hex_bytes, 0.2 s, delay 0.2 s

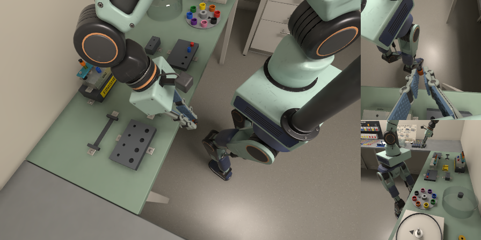R 2 423 206, 45 89 -6, -11 -1 -99, 14. Camera 1430, -5 90 44, 100 5 0

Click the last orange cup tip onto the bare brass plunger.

6D168B6EC620959A93FFF
